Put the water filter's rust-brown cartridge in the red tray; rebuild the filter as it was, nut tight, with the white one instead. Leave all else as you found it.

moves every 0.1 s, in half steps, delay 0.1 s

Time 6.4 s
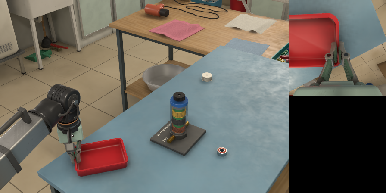C533 R440691463500600500403500477002e427639442

hold
R498500501
R497500502
R495500503
R493500504
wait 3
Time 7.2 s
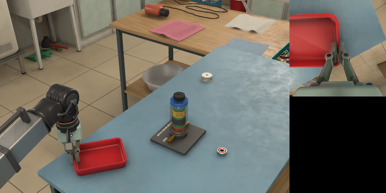C533 R439691463500600500403500477002e426639443

hold
R492500507
R481500516
R468500528
R455500538
R447500545
R444500547
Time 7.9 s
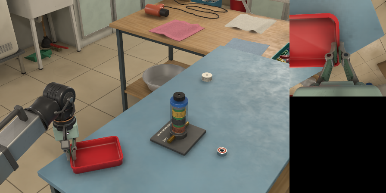C533 R435691467500600500403500478002e422639446

R452500540
R461500532
R474500520
hold
hold
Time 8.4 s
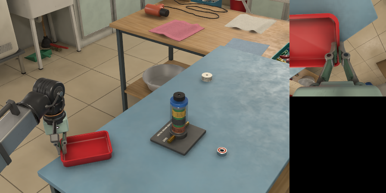C533 R426691474500600500403500478002e415639452

hold
hold
R501500502500500500528
hold
hold
R500500500
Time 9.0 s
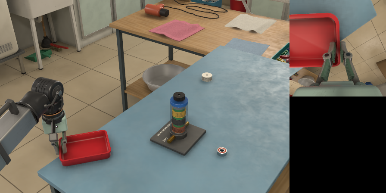C533 R426691475500600500403500478021e415639453

hold
hold
R500492500
R500480500
R498464501
R496446505
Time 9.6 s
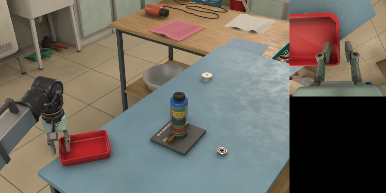C533 R425690475500600500403500478034e415638453

R491444508503502494524
R488458512504504484500
R484476516506508471500
R479490524507510461500
R474498527508512454500
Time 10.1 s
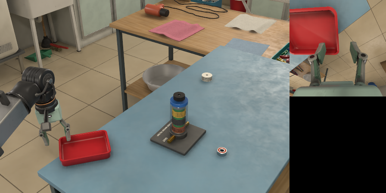C533 R424682477509600502402509480058e410631453

R472502531508512451500
R470502532508512451500
R468502533508512451500
R468502533506512450500
R468502533506514450500
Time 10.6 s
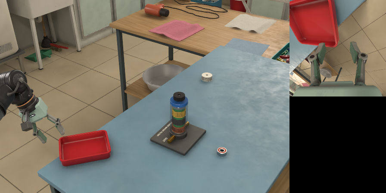C533 R418682482540591505409541489058e391635456

R470504532505514449500
R473504530505512449500
R476506526503512450500
R479510524503512450500
R483512519501514451500
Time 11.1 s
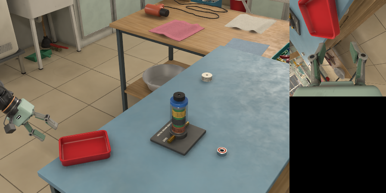C533 R413683488569573502427569498058e372644462

R490516515501514451500
R495518512499516450500
R500520507497516451500
R503522505495518452500
R505522501495520452500
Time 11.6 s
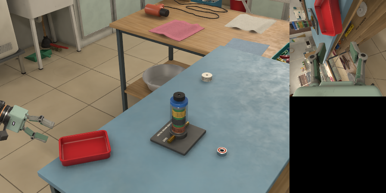C533 R412686491588546493454589503058e360659469

R509524499495520452500
R512526497493520453500
R516528495492518454500
R516528495491516457500
R513524495492514463500
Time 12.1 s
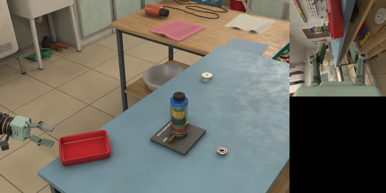C533 R414691490597516480484599503058e357678476

R510518497494512474500
R506512499496508481500
R503506498
hold
hold
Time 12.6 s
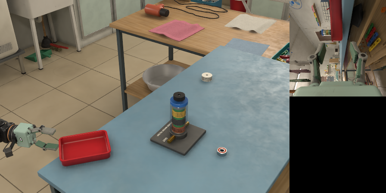C533 R415694490596500474500600500058e359690480

R500500500
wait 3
R508500498
R518500494
R534498491
R549498488
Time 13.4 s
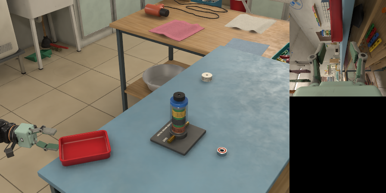C533 R417694489596500473500600500058e360690480

R553498488
R552498486
R541498487
R532500491
R520500495
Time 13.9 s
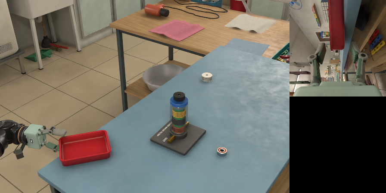C533 R426693487596500473500600500058e368690478

hold
hold
R500500500500500500460
R500500500500500500460
R500500500500500500460
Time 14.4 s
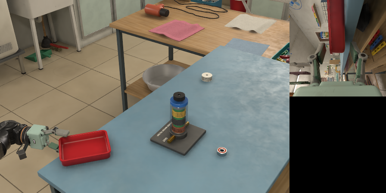C533 R428693486596500473500600500055e370690477

R500500500500500500460
R500500500500500500490
R500500500500500500490
R500500500500500500490
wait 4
R500492500
R500484500
R500470500
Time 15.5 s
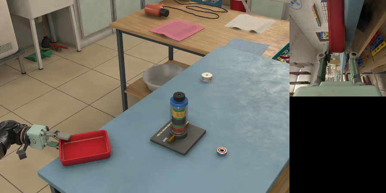C533 R428693486596500473500600500029e370690477

R500462500
R500462500
R500468500
hold
hold
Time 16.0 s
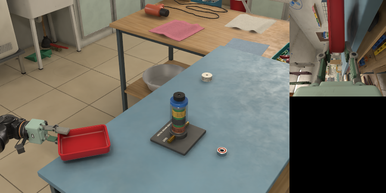C533 R428687486596500473500600500029e370685477

R500496500
hold
hold
R501494502503498498500
R502490508508496498500
R506478515519492496500
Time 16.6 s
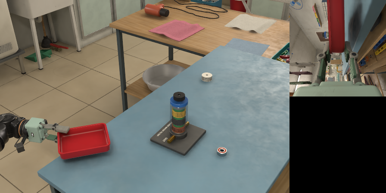C533 R428686487597500474500600501029e370683477

R510470524529488497500
R514460531537484497500
R517454537542480496500
R518452538545478497500
R519452540547478498500
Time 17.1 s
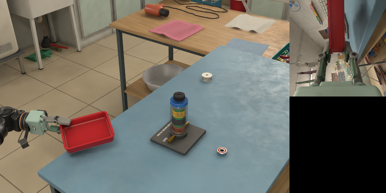C533 R430679492598502483501598522029e371677477

R520454542547480498500
R521454541548480500500
R526458540548480502500
R529458541548480502500
R531462542549480504500
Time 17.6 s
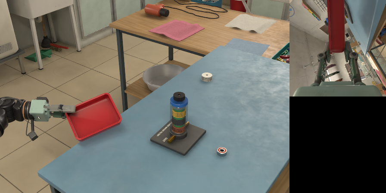C533 R434670500600506498496586551029e373668476

R534466543548480507500
R537466543547482509500
R542468545548482511500
R546470547548484514500
R551472547548484514500
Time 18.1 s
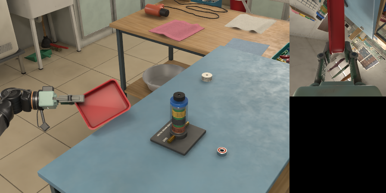C533 R442664508599509512485565575029e380661476

R552476546547486517500
R557480546547486517500
R558484547546486519500
R561484548546486519500
R562484547545486522500
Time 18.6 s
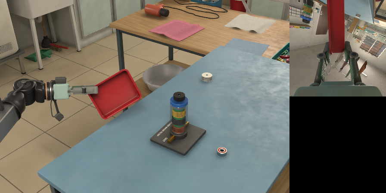C533 R452660517596514525471536589029e390654478

R562486547545486522500
R564486546545488525500
R564488546543488526500
R566488545544488528500
R565490543542488529500
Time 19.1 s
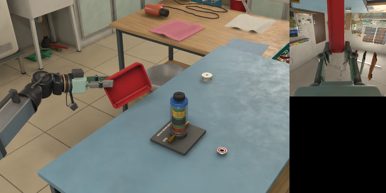C533 R464657526590520538460503592029e404649481

R566492542542490529500
R565494541540490530500
R566496538538492529500
R566498538535494528500
R577500541534496526500
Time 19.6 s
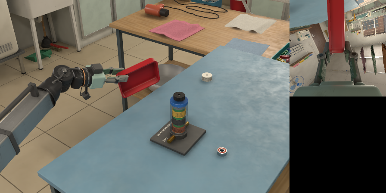C533 R477656534583525550457470585029e419645483

R589502545537498527500
R603506549539500528500
R610510549540500530500
R614514549541502531500
R618516547540502532500
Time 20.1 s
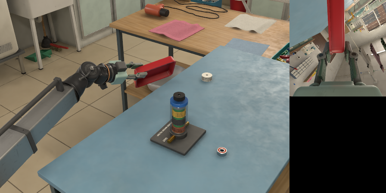C533 R495657543577526558465443574029e437645488

R620518546541502534500
R619518544541502534500
R619520544539502535500
R619520544539502535500
R617524545537500536500
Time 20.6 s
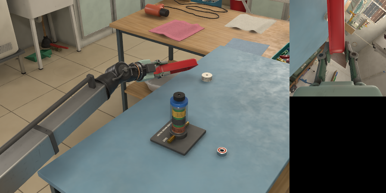C533 R518661552572527564482419556029e461647494

R617526545537502536500
R610532545536504534500
R602536544535506533500
R592540543534506531500
R583542539533506529500
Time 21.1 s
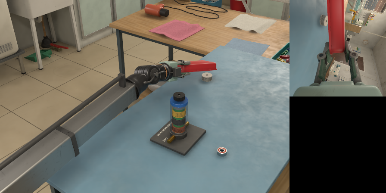C533 R540667561567527569503406534029e484652501

R567536531526506524500
R546528524519504517500
R525514515
hold
hold
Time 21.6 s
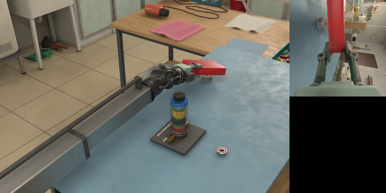C533 R550672566566526571517403520029e497658506

R502500499
hold
R502500499501500502500
R500500500
hold
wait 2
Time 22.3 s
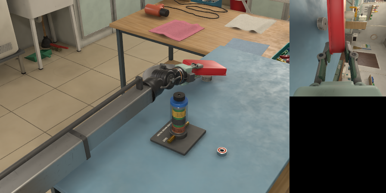C533 R551673566566526571518403519029e498659506

hold
hold
R498498501
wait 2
R497512499
R497524499
R496540498
R495546499
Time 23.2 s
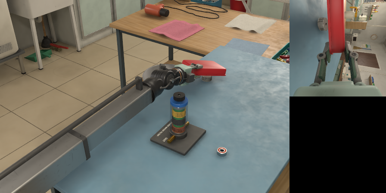C533 R550674566565526571518403519029e498660506

R489540490
R484526484
R479512475
R477504472
R471502466
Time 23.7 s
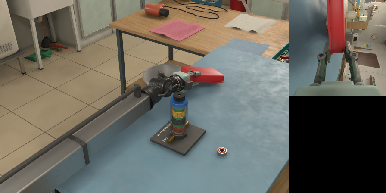C533 R548680564566526571518403519029e495666504

R465500460
R456500452
R449500444
R444500440
R442500437
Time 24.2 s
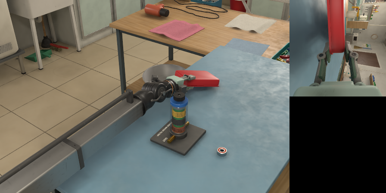C533 R541681556566526571518403519029e488666496

R442500437
R441500435
R439500436
R439498436
R440498438
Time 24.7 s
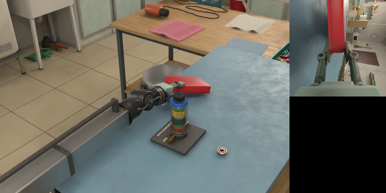C533 R530681544566526571518403519029e477666484

R442498437
R442500437
R441500435
R442500437
R443500438
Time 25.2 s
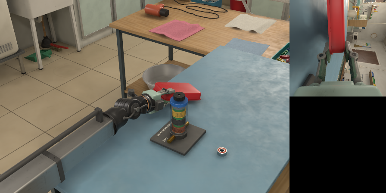C533 R518681532565526571518403519029e466666472

R450500446
R459500454
R469500463
R477498472
R487496486
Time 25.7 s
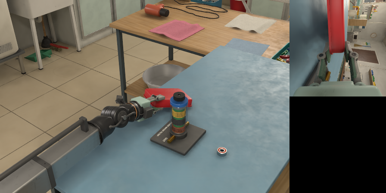C533 R509681522566526571518403519029e457666461

R500488500
R506472506
R506454506
R502448503
R501456502
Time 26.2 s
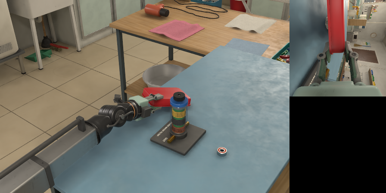C533 R508678521565526571518403519029e456663460

R500472500
hold
hold
hold
hold
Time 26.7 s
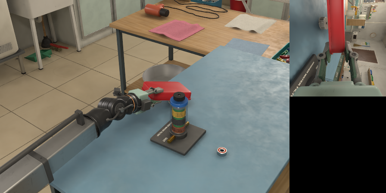C533 R508672521565526571518403519029e456658461

R494496501497500495500
R486494499493500492500
R469488499485500483500
R455482498480498477500
R442478499473496470500
R433474500468496465500
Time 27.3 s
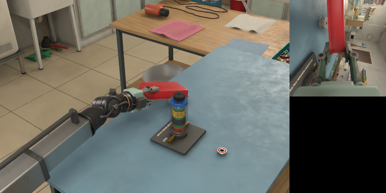C533 R504670521567526569510404527029e452657461

R430472499464496463500
R427472498463496464500
R427470498463496464500
R427470498461496465500
R426472497461496465500
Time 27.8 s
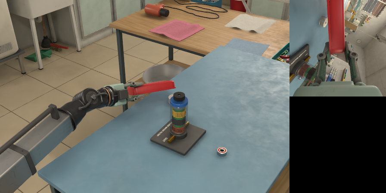C533 R490665521572526565487414549029e438653462

R426476497461496465500
R427478494461496465500
R428478491459496466500
R428482489460496468500
R429484486459496469500
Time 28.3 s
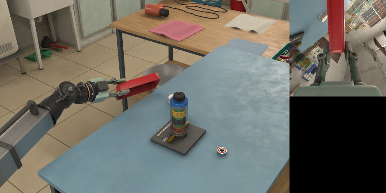C533 R476660520576526560467436569029e423649463

R433488484460500468500
R437490484459502466500
R443494482461506465500
R446496483461508465500
R447498480459508466500
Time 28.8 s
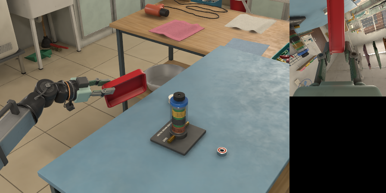C533 R463658517582524552457465583029e409648464

R446498478460510468500
R446500476459510469500
R446502476458510471500
R448504475456510472500
R447504473456510472500
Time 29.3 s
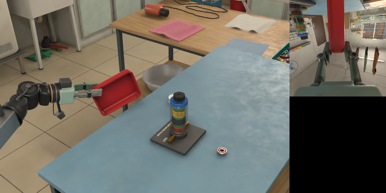C533 R453658512589519541458499591029e396650465

R449506472457512474500
R449506472455512475500
R452508473454514476500
R453510472453514479500
R456512472453514479500
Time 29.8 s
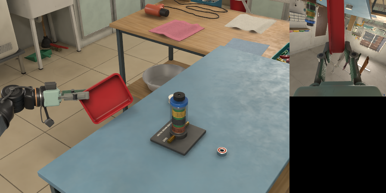C533 R443660507595514529468533589029e385653466

R458516471454514481500
R462518471452514482500
R464520470453514483500
R468524470452516486500
R472526472452518489500
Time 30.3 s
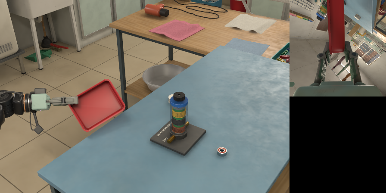C533 R436663502598509516482562576029e376658468

R477530472452520489500
R478530474451520492500
R481534472452520493500
R484536472452522493500
R487538470451522496500
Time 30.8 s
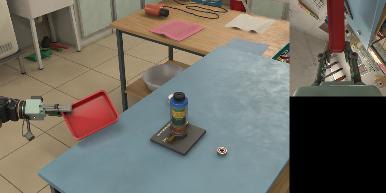C533 R431669496600506501494584553029e371665471

R488540472452522498500
R490542471451522499500
R490542471452522500500
R490544471453522502500
R491544473454522504500
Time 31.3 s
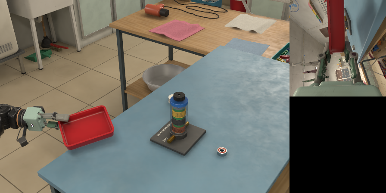C533 R429677491599503485501597524029e370673474

R493542476461518504500
R494542482470514504500
R497542488480510502500
R499540494
R499530498
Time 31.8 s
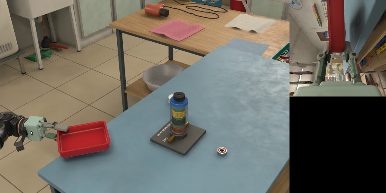C533 R428685487597500474500600501029e370682477

hold
R500506500
hold
hold
R500506500
R500514500
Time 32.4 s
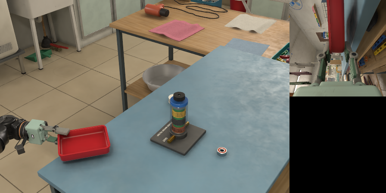C533 R428688487596500473500600500029e370685477

R500522500
R500526500
R500526500
R500522500
R500514500
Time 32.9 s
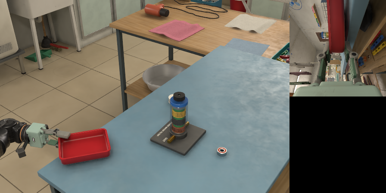C533 R428692487596500473500600500029e370688477

hold
hold
hold
R500500500500500500523
hold
